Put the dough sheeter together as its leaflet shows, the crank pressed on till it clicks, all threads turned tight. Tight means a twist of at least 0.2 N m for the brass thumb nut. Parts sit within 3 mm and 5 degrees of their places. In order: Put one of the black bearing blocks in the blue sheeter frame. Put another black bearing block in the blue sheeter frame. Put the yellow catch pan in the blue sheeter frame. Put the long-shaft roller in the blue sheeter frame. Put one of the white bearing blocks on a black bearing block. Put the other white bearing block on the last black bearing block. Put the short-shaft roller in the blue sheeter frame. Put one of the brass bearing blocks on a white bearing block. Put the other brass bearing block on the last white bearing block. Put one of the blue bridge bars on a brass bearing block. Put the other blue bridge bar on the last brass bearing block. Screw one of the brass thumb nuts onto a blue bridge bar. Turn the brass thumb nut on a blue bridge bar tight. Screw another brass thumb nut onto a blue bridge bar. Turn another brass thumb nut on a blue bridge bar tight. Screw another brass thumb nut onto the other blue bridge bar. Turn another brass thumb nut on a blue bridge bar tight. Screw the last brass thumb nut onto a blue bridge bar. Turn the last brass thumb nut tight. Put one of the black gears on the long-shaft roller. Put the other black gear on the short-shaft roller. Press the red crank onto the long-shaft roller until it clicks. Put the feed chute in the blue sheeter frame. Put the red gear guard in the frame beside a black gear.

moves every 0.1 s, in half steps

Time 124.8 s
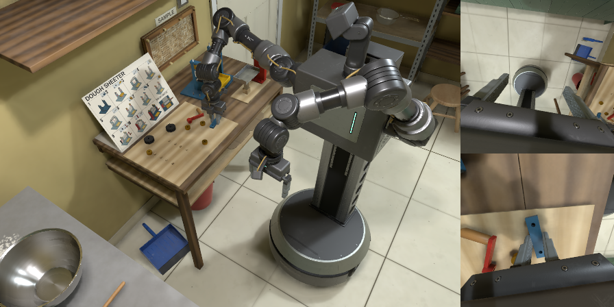C547 R466797579500600500590500456021e486690623 L518721419500600500425500566110e586637431

R499446503500498500500e527482516
R500426512500494500500
R502418525500490500500
R501414551500478500500
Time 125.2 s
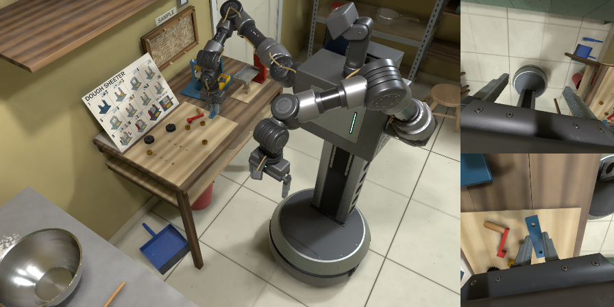C547 R466782583500600500592500462021e493683627 L518721419500600500425500566110e586637431

R500416578500468500500
R499418595500460500500
R501422599500458500500
R500424602500456500500
